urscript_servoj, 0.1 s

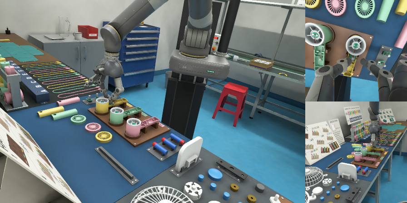R joints 3 49 -60 125 49 52 -4, 312 -351 80, -2 -2 -100, -41 -91 3, 24, tips 0 -25 176, 30 123 159, 0 23 178, -30 124 157. Torso joints 810. Base. Camera 1206 -52 502, -90 -10 -42, -16 98 12
servoj([0.0483, 0.8505, -1.0430, 2.1802, 0.8468, 0.9147, -0.0740])
rq_move(214)
set_thumb([0.000, -0.025, 0.176])
set_index([0.030, 0.123, 0.159])
set_middle([0.000, 0.023, 0.178])
set_ring([-0.030, 0.124, 0.157])
set_torso([0.810])
set_base([0.000, 0.000, 0.0000])

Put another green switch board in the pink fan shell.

servoj([0.0943, 0.8246, -1.0083, 2.1722, 0.8145, 0.8801, -0.2087])
set_index([0.030, 0.125, 0.156])
set_middle([0.000, 0.023, 0.179])
set_base([0.000, 0.000, 0.0005])
